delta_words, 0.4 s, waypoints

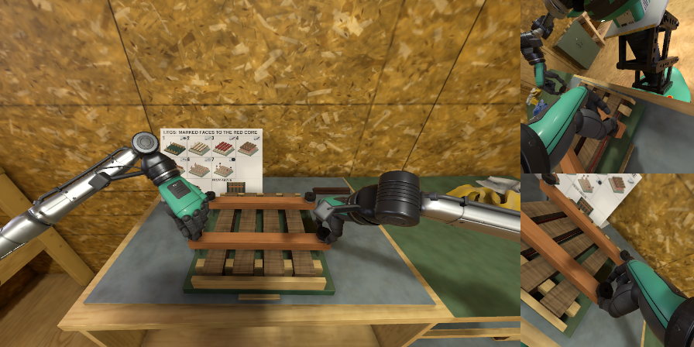R 163 356 296, -1 100 0, -18 0 98, 15, tips 16 28 124, 15 72 125, 6 45 63, -10 43 56, -22 42 51. L -171 344 287, 1 100 1, -82 1 57, 0, tips 21 -39 122, 16 -65 124, 7 -43 72, -10 -40 64, -21 -39 58. Base. Head 0 26. Camera 870, 0 52 85, 100 0 0

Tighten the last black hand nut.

R left 1 tipaway 0 close 15t504531488i505467488m500500500r500500500l500500500 L up 6 away 5 ccw 13 open 30t493523502i500487501m500501501r500500502l500500502 B500500500
